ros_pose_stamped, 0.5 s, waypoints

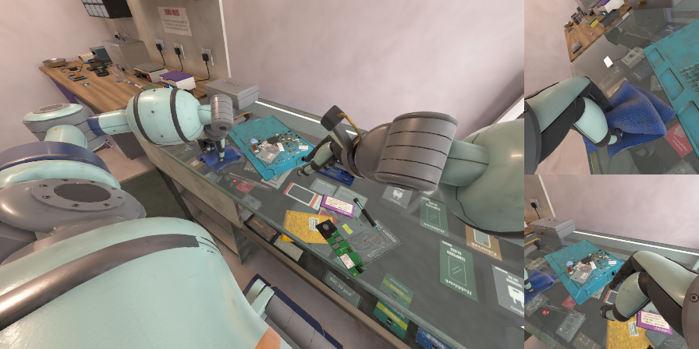R 401 145 143, -9 55 -83, 99 14 -1, 20, tips 15 22 125, 15 72 126, 6 43 74, -10 41 66. L 383 454 26, -1 0 -100, -13 -99 0, 15, tips 16 -26 123, 16 -70 124, 6 -43 69, -10 -40 61. Camera 111 49 413, 55 42 -72, 60 -80 -1
right_pose: {position: {x: 0.4011, y: 0.1454, z: 0.1433}, orientation: {x: -0.627, y: -0.722, z: -0.188, w: 0.224}}
right_gripper: {position: 0.0202}
right_thumb: {thumb_x: 0.0149, thumb_y: 0.0224, thumb_z: 0.1246}
right_index: {index_x: 0.0154, index_y: 0.0717, index_z: 0.1257}
right_middle: {middle_x: 0.0062, middle_y: 0.0433, middle_z: 0.0742}
right_ring: {ring_x: -0.0099, ring_y: 0.0406, ring_z: 0.0657}
left_pose: {position: {x: 0.3835, y: 0.4542, z: 0.0257}, orientation: {x: 0.998, y: -0.064, z: -0.005, w: 0.000}}
left_gripper: {position: 0.0154}
left_thumb: {thumb_x: 0.0157, thumb_y: -0.0264, thumb_z: 0.1231}
left_index: {index_x: 0.0162, index_y: -0.0701, index_z: 0.1244}
left_middle: {middle_x: 0.0064, middle_y: -0.0435, middle_z: 0.0686}
left_ring: {ring_x: -0.0099, ring_y: -0.0403, ring_z: 0.0608}

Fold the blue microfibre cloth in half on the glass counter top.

right_pose: {position: {x: 0.4011, y: 0.1455, z: 0.1437}, orientation: {x: -0.627, y: -0.722, z: -0.188, w: 0.224}}
right_gripper: {position: 0.0200}
right_thumb: {thumb_x: 0.0148, thumb_y: 0.0225, thumb_z: 0.1246}
right_index: {index_x: 0.0153, index_y: 0.0714, index_z: 0.1257}
right_middle: {middle_x: 0.0061, middle_y: 0.0434, middle_z: 0.0737}
right_ring: {ring_x: -0.0099, ring_y: 0.0405, ring_z: 0.0654}
left_pose: {position: {x: 0.3627, y: 0.4585, z: 0.0527}, orientation: {x: 0.998, y: -0.066, z: -0.006, w: 0.001}}
left_gripper: {position: 0.0056}
left_thumb: {thumb_x: 0.0157, thumb_y: -0.0323, thumb_z: 0.1230}
left_index: {index_x: 0.0160, index_y: -0.0638, index_z: 0.1243}
left_middle: {middle_x: 0.0063, middle_y: -0.0447, middle_z: 0.0645}
left_ring: {ring_x: -0.0099, ring_y: -0.0418, ring_z: 0.0578}
